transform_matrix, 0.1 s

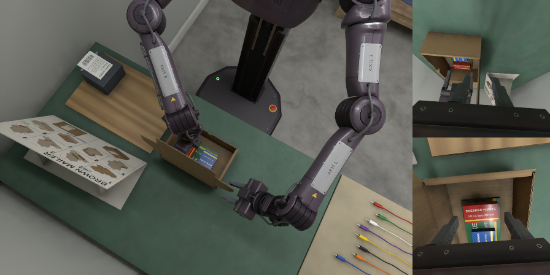R 514 -15 868, 1 1 -100, -100 0 -1, 86. L 597 186 956, 0 -71 -71, 100 0 0, 40. Base. Camera 773 167 1974, -27 -13 -95, -51 86 3
right matrix: -0.001 -1.000 0.006 0.514 -1.000 0.001 0.009 -0.015 -0.009 -0.006 -1.000 0.868; gripper: 0.086
left matrix: 0.002 1.000 0.001 0.597 0.706 -0.001 -0.708 0.186 -0.708 0.002 -0.706 0.956; gripper: 0.040
base: 0.000 0.000 0.000

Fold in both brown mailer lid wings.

right matrix: -0.001 -1.000 0.004 0.517 -0.996 0.001 0.095 -0.034 -0.095 -0.003 -0.996 0.908; gripper: 0.083
left matrix: 0.001 1.000 0.000 0.596 0.707 -0.001 -0.707 0.185 -0.707 0.001 -0.707 0.956
